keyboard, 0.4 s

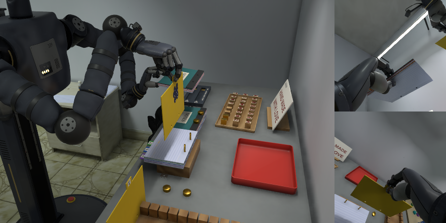R 13 312 850, 36 93 -11, 89 -37 -26, 0, tips 16 44 122, 24 54 125, 6 54 125, -10 43 56, -22 42 51. L -9 424 1169, 97 -14 -22, 14 99 -4, 8, tips 14 -31 124, 24 -54 125, 7 -54 125, -10 -43 56, -22 -42 51. Base. Camera 1433, -1 45 89, 100 2 0

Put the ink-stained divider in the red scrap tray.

R> d1 w1 L> w1 x8 B 39 3 9.4
